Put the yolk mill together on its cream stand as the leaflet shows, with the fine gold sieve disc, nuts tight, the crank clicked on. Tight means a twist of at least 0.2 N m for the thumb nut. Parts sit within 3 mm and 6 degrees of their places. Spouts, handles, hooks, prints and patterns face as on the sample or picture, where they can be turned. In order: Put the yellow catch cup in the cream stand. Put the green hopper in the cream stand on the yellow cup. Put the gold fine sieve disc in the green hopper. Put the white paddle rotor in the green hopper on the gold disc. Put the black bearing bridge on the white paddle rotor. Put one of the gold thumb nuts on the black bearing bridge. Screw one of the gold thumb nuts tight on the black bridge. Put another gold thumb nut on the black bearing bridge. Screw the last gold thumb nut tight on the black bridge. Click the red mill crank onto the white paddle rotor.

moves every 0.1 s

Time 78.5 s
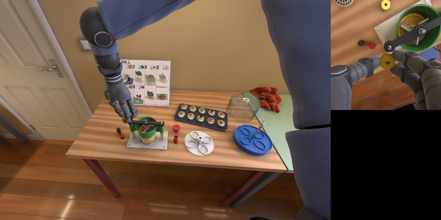C543 R452608359500600500581500441018t500480676i515520678m485519678e552478360

hold
hold
hold
hold
hold
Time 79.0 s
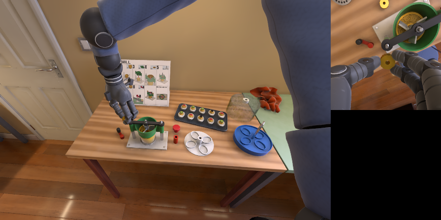C543 R452608358500600500581500441018t500480676i515520678m485519678e552478359

R500500500
R501500502
R502500503
R502500504
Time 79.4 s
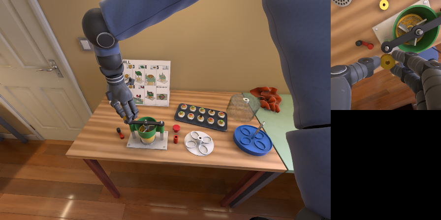C543 R453609360500600499581500441018t500480676i515520678m485519678e553478360

R501500504
R501500503
R501500503
R501500504
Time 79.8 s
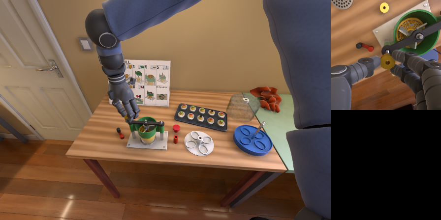C543 R454609362500600499581500441018t500480676i515520678m485519678e554479360

R502501504
R502501503
R501502501
R500504500
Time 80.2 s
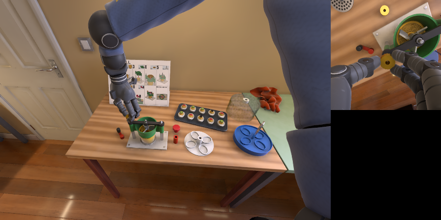C543 R455610363500600499581500441018t500480676i515520678m485519678e555479360

R499505499
R499504499
R499504498
R499504498
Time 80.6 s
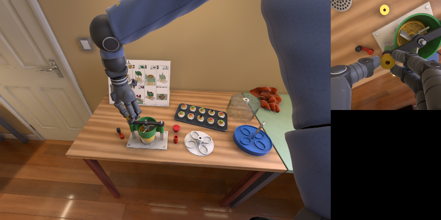C543 R455613363500600499581500441018t500480676i515520678m485519678e554481361

R499504499
R499504499
hold
hold
